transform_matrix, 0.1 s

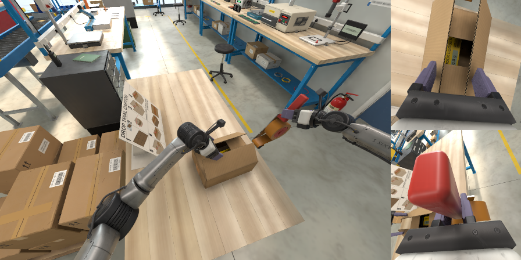R 607 -513 261, 83 31 -47, 15 -93 -34, 22. L 548 -164 179, 10 -58 -81, -99 -16 0, 76. Base. Head -12 50. Camera 235 -16 704, 63 -13 -77, -21 -98 0
right matrix: 0.541 0.154 0.827 0.607 -0.207 -0.929 0.308 -0.513 0.815 -0.338 -0.471 0.261; gripper: 0.022
left matrix: 0.131 -0.987 0.096 0.548 -0.799 -0.163 -0.578 -0.164 0.586 -0.001 -0.810 0.179; gripper: 0.076
base: 0.000 0.000 0.000
head: -0.210 0.873

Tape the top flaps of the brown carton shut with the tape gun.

right matrix: 0.541 0.154 0.827 0.607 -0.208 -0.928 0.309 -0.514 0.815 -0.339 -0.470 0.262; gripper: 0.000
left matrix: 0.130 -0.987 0.093 0.548 -0.800 -0.160 -0.579 -0.163 0.586 0.001 -0.810 0.168; gripper: 0.055
head: -0.212 0.872
